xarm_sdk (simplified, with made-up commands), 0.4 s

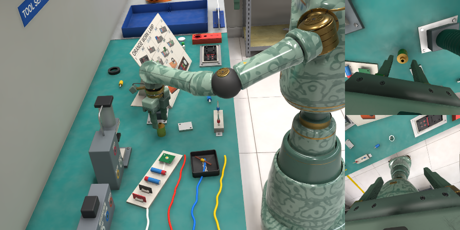R 328 -117 363, 0 0 -100, 0 -100 0, 110. L 573 302 63, -1 1 -100, -32 -95 0, 49. Base. Camera 157 1402 930, 25 -77 -58, -97 -24 -10
right.set_servo_cartesian([328.0, -116.6, 363.2, -180.0, 0.1, 0.0])
right.set_gripper_position(850)
left.set_servo_cartesian([572.6, 301.6, 62.6, -179.8, 0.8, -18.7])
left.set_gripper_position(376)
base.move(0.0, 0.0, 0.0)

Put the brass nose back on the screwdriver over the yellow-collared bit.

right.set_servo_cartesian([328.2, -116.7, 363.1, -180.0, 0.1, 0.0])
left.set_servo_cartesian([572.7, 301.2, 24.0, -179.7, 0.7, -18.7])
